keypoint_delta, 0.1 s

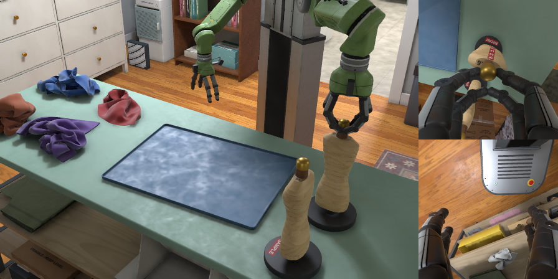R -28 904 1863, 0 100 0, 50 0 -86, 126, tips 18 -74 147, 18 74 147, -18 74 147, -18 -74 147. L 309 563 972, 0 100 0, 95 1 -30, 21, tips 18 18 147, 18 -19 147, -18 -7 142, -18 7 143. Base. Camera 1627, -1 52 85, 100 1 0

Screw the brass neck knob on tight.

R500500500t500500500r500500500 L492501505479500494522501506t500490496i500514495m500502499r500498499
